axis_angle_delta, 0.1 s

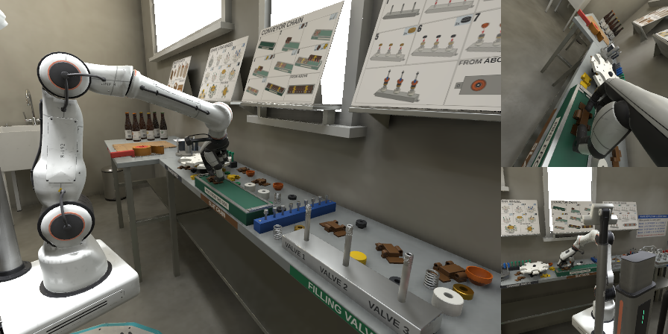R 565 -9 44, 19 -8 -98, 37 93 -1, 21, tips 24 38 154, 24 96 156, 9 64 89, -15 61 80, -31 60 72. Base. Camera -106 -788 364, 72 64 -25, 67 -75 1

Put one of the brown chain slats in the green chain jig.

position: -0.1 0.0 -0.4; rotation: 0.58 0.64 0.51 0.3; gripper: 0.6; thumb: 0.0 0.2 0.0; index: 0.0 -0.2 -0.1; middle: 0.0 0.0 0.0; ring: 0.0 0.0 0.0; little: 0.1 0.0 0.0
